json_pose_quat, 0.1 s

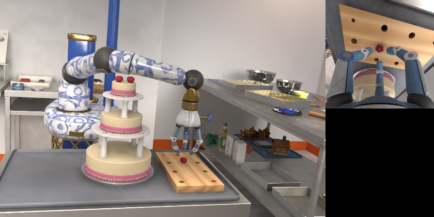R 459 453 81, -2 0 -100, 99 -16 -2, 38, tips 0 -27 146, 23 14 147, -23 13 147. Base. Camera 1620 207 480, -97 12 -21, 11 99 9
{"arm": {"position": [0.459, 0.453, 0.081], "rotation": [0.005, -0.762, -0.648, 0.006], "gripper": 0.038, "thumb": [0.000, -0.027, 0.146], "index": [0.023, 0.014, 0.147], "middle": [-0.023, 0.013, 0.147]}, "base": [0.000, 0.000, 0.000]}

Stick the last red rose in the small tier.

{"arm": {"position": [0.458, 0.452, 0.076], "rotation": [0.003, -0.763, -0.646, 0.005], "thumb": [0.000, -0.027, 0.147], "index": [0.023, 0.013, 0.147], "middle": [-0.023, 0.014, 0.147]}}
